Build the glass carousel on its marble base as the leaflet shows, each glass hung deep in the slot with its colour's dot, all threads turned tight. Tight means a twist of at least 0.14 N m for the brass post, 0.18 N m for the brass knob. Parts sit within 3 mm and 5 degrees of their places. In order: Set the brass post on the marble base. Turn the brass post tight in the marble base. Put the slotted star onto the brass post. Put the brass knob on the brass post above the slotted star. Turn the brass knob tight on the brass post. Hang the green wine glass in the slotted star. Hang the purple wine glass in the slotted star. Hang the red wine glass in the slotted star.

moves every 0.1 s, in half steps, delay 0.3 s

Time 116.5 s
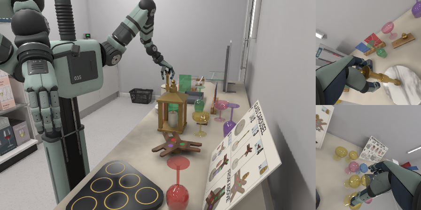C520 R450543349500600500547500412081t513490603i518589604m503590605r489590602e374483377 L514573581500600500406499466040t512487605i520434606m505434605r492466555e486474538

L500496500499404498500
L499498503499402498500
L499500504499400498500
L499500503500410500500
L501500502500428500500
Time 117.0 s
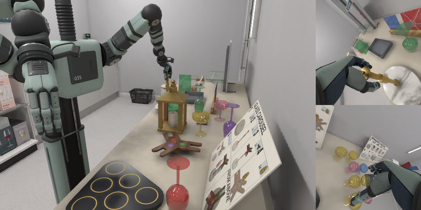C520 R450543349500600500547500412081t513490603i518589604m503590605r489590602e374483377 L514572580500600499466499406040t512487605i520434606m505434605r492466555e493485504

L501492502500444500500
L499482503500456500500
L496474501499462498500
L496472501499462498500
L498478501498466501500
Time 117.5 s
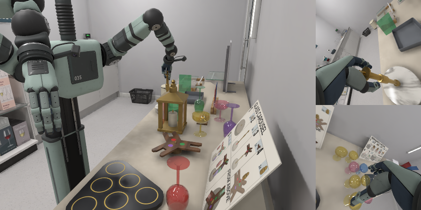C520 R450543349500600500547500412081t513490603i518589604m503590605r489590602e374483377 L514571581500600500538500407040t512487605i520434606m505434605r492466555e495489500

L499486503498470501500t500499500i500501500
L499494503500478500500t500495500i500505500m500504500
L499498503500486500500t500492500i500508500m500507500
L498500501500492500500t500489500i500511500m500510500
Lt500490500i500506500m500510500
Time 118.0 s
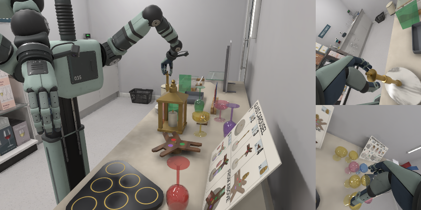C520 R450543349500600500547500412081t513490603i518589604m503590605r489590602e374483377 L514566581500600500563500422038t512486605i520436606m505435605r492466555e495485506

Lt500498499i500502499m500500499
Lt501493498i499504498m500502498r500500499
Lt501488497i499506498m499504498r500500497
L498498501500518500500t501486497i499507498m499506498e499510479
L498498501500544500500i499508498m500507498
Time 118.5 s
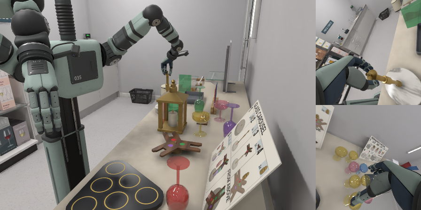C520 R450543349500600500547500412081t513490603i518589604m503590605r489590602e374483377 L514566581500600500566500425029t512482605i520441606m506439605r492466555e495485507

L497498499500570500500r500500498
L497498499500592500500r500500498
L497498499502602499500r500500498
L497498499502604499500
L496498501500602500500r500500498e488464533
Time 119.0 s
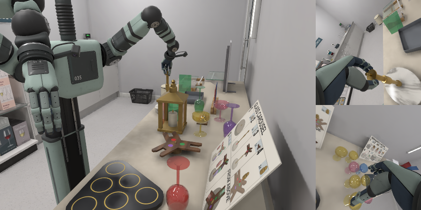C520 R450543349500600500547500412081t513490603i518589604m503590605r489590602e374483377 L514566581500600499523499403027t513481605i520441605m506440605r492466551e492487498

L496498501500600500500
L496498501500598500500
L494500502500598500500r500499498
L494500502500600500500
L494500502500602500500e460472642
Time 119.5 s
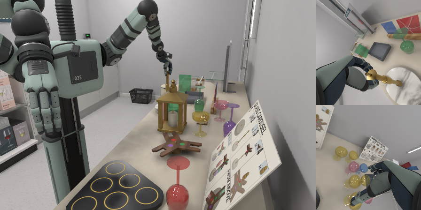C520 R450543349500600500547500412081t513490603i518589604m503590605r489590602e374483377 L514566580500600500442500418027t513481605i520441605m506440605r492466549e489479505

L496502499500604500500e485504619
L496502499500606500500r500499499
L496502499500606500500e493528595
L496502501500606500500
L496502501500604500500
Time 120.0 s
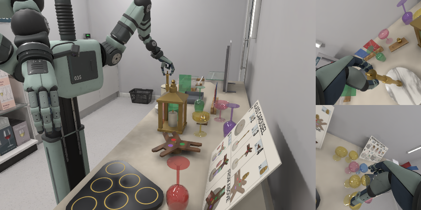C520 R450543349500600500547500412081t513490603i518589604m503590605r489590602e374483377 L514566580500600500400500508027t513481605i520441605m506440605r492465547e480471545

L496502499500604500500e497540566
L496502499500604500500e494540563
L497502499501604502500e490540560
L497502499501604502500e489542556
L497500499500604500500e497544547
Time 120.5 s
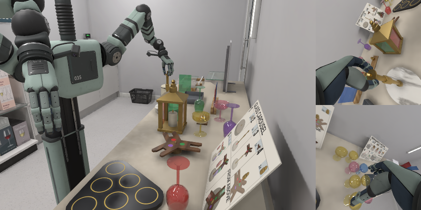C520 R450543349500600500547500412081t513490603i518589604m503590605r489590602e374483377 L513566581501600500442501582027t513481605i520442605m506440605r492464546e479478561

L498500501500604500500e506544532
L500502500503604501500e520530508
L499500498503594501500t500493499i500503500m500502500e528514484
L497500499501576502500t499500500i500501500m500501500
Lt499501500i500499500m500499500
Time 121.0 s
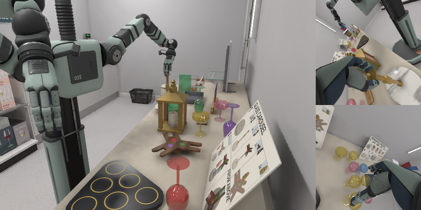C520 R450543349500600500547500412081t513490603i518589604m503590605r489590602e374483377 L513566581501600499535500594027t513482605i520442605m506441605r492464546e477489574

L497500499501490502500
L496498501500454500500t499500500i500499500m500498500
L496498501502436499500t499501500i500499500m500498500e478492516
L496498499500430500500t500504500i499496500m500496500e484494509
L497498497500422500500m500497500
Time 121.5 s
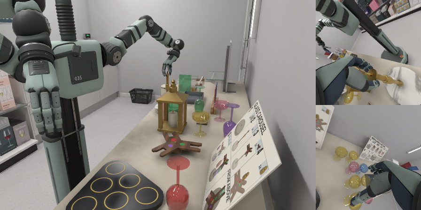C520 R450543349500600500547500412081t513490603i518589604m503590605r489590602e374483377 L514566581500600499564500577031t513484605i520440605m506440605r492464546e482491572

L497498497501408502500t500502500i500497500r500501503
L496498499501396502500r500501504
L496496499500392500500i500499500r500501504e496456457
L496496501499392498500t500499500r500501505e512462441
L498498501499392498500r500501505e520464432
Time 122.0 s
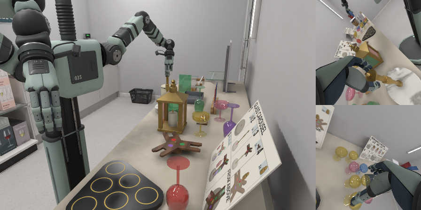C520 R450543349500600500547500412081t513490603i518589604m503590605r489590602e374483377 L513566581499600500493500600038t513487605i520436605m506436605r492465548e476486572

L498498501500392500500m500499500e524468425
L498498501502392499500e525472416
L498498501502392499500r500500501e533482403
L498496501500392500500
L500496500499394498500e536500379
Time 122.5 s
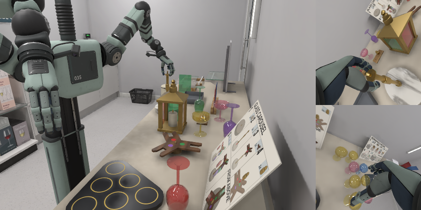C520 R450543349500600500547500412081t513490603i518589604m503590605r489590602e374483377 L513566581499600499411500546038t513486605i520436605m506436605r492466555e479475557

L500498500501398497500
L500498500500402500500e529528360
L502498499499404498500
L501496502499404498500
L501498502499402498500
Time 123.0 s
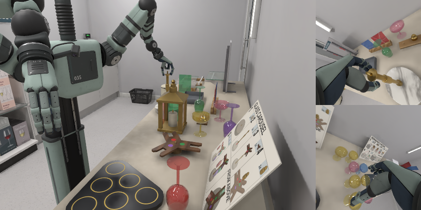C520 R450543349500600500547500412081t513490603i518589604m503590605r489590602e374483377 L513566580500600500412500452038t513486605i520436605m506435605r492466555e488474527

L501498502499398498500
L501500502497394499500e511550452
L499500504497392499500
L500500506500398500500
L499500504500408500500t500498500i500501500m500501500
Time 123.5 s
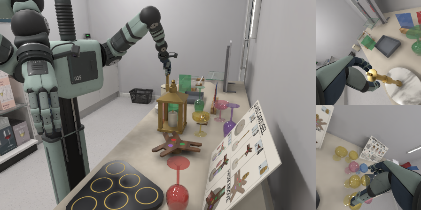C520 R450543349500600500547500412081t513490603i518589604m503590605r489590602e374483377 L514566580500600500485500401038t513486605i520436605m506435605r492466555e492487497

L496502501500432500500t500495500i500505500m500504500
L494502502500454500500t500492500i500508500m500507500
L496500499498476501500t500492500i500510500m500510500
Lt500500499i500503500m500505501
Lt501495498m499501499
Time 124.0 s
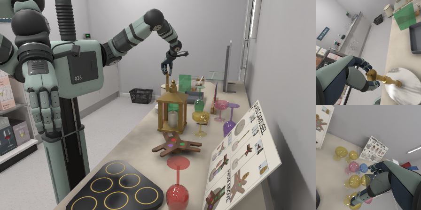C520 R450543349500600500547500412081t513490603i518589604m503590605r489590602e374483377 L514566581500600500563500422031t513483605i520440605m506439605r492466555e496489503

L497500499500500500500t501489497i499504498m499502498r500500498
Lt501484497i499506498m499504498
L498498501500502500500t501486497i499507498m500505498r500500497
L496498501500520500500
L496498501499546498500i499508498m500506498r500500498
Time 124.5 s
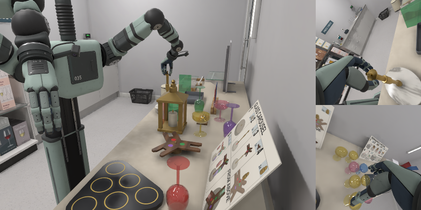C520 R450543349500600500547500412081t513490603i518589604m503590605r489590602e374483377 L514566581500600500566500425028t513481604i520441605m505440605r492466554e496489504

L496498501499572498500r500500498e489516449
L496498501502592499500
L496498501502602499500t500488497r500500498
L497498503502604499500
L497498503500602500500t499488497r500500498
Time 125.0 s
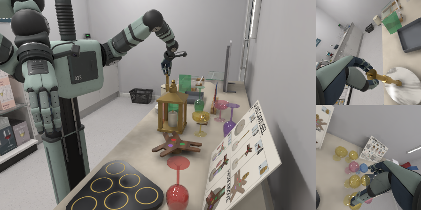C520 R450543349500600500547500412081t513490603i518589604m503590605r489590602e374483377 L514566581500600499531499405027t514481604i520441605m505440605r492466551e495491498

L497498503500600500500e492446572
L495498504502598499500
L495500504502598499500r500499499
L497500503500600500500
L497500503498602501500
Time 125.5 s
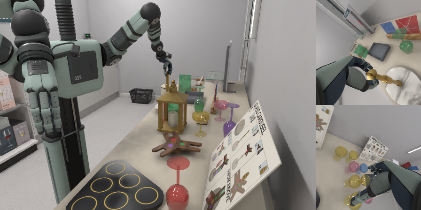C520 R450543349500600500547500412081t513490603i518589604m503590605r489590602e374483377 L514566581500600500434500425027t513481604i520441605m505440605r492466549e491480509

L497502503498604501500
L497502503500606500500r500499499
L498502501500606500500e487524599
L498502501498604501500
L498502501498606501500
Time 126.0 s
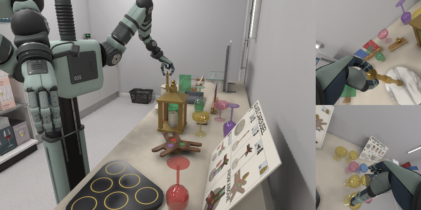C520 R450543349500600500547500412081t513490603i518589604m503590605r489590602e374483377 L514566581500600500400500500027t514480604i520440605m505440605r492465548e483471539

L498502501498606501500e488538571
L500502500498604501500e484536566
L499502498500604500500e487540561
L499502498500604500500e490542554
L499502498500604500500e494544546
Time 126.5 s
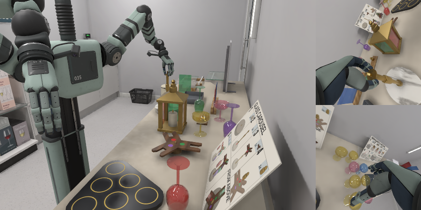C520 R450543349500600500547500412081t513490603i518589604m503590605r489590602e374483377 L514566581500600500452500588027t513481604i520441605m505440605r492464547e479481565

L499502498500604500500e504540532
L499500498500604500500t498488498i499506499m501504499e518528509
L499500498500594500500t499494499i499503499m500502499e530512484
L499500498500576500500t500501500i500501500m499500500
L499500496501536502500i500499500m499500500
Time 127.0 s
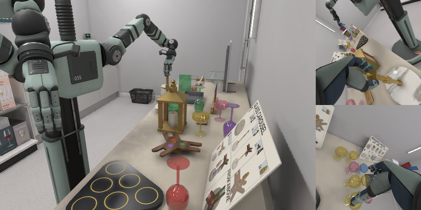C520 R450543349500600500547500412081t513490603i518589604m503590605r489590602e374483377 L514566581501600500545500589027t513481604i520441605m505441605r492464547e479490574

L499500498501486502500m500499500
L496498501500442500500t499500500i500499500m500498500
L495498504500416500500t500501500i500499500m500497500e470496523
L494498502500404500500t500503500i500497500m500497500
L496498499498396501500i500498500
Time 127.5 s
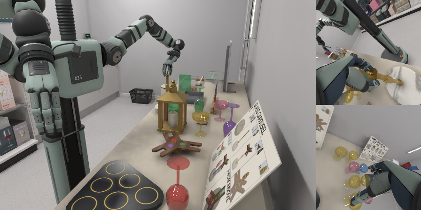C520 R450543349500600500547500412081t513490603i518589604m503590605r489590602e374483377 L514566581500600500562500578031t513483604i520439605m505440605r492464547e482491572

L497496499500392500500i500498500r500501501
L497498499500392500500m500499500r500501504e496454455
L496498501500392500500i500499500e510458442
L497498503500392500500m501499501r500501505e520464432
L497498503502392499500r500501505e522466425
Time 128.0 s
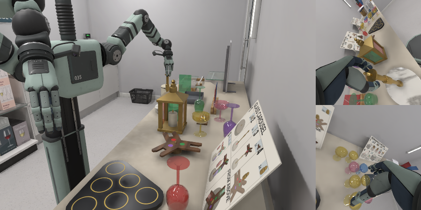C520 R450543349500600500547500412081t513490603i518589604m503590605r489590602e374483377 L514566581500600500473500596036t513486604i520437605m505437605r492465547e475483571

L497498503502392499500e527474415
L498496501499392498500
L497496499499392498500r500500501e523482398
L497496499500394500500
L498498501500398500500
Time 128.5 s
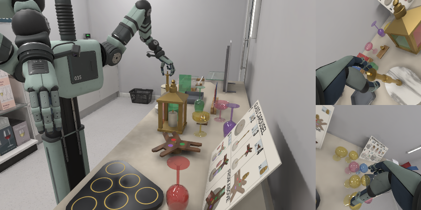C520 R450543349500600500547500412081t513490603i518589604m503590605r489590602e374483377 L514566581500600500404500528037t513486604i520436605m506436606r492466555e480474552

L498498501500402500500e531522363
L498498501500404500500
L500498500499404498500
L500498500499400498500
L501498502499398498500
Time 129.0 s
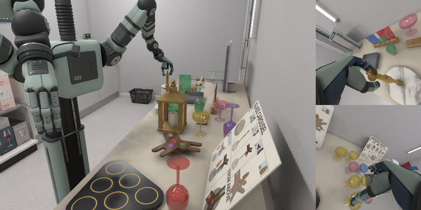C520 R450543349500600500547500412081t513490603i518589604m503590605r489590602e374483377 L513566581499600500428499431038t513486604i520436605m506436606r492466555e489476514

L501498502499394498500
L501500502500392500500e516532484
L499500503500398500500
L499500504500410500500t500499500i499501500m500502500
L499502503499432498500t500495500i499504500m500505500
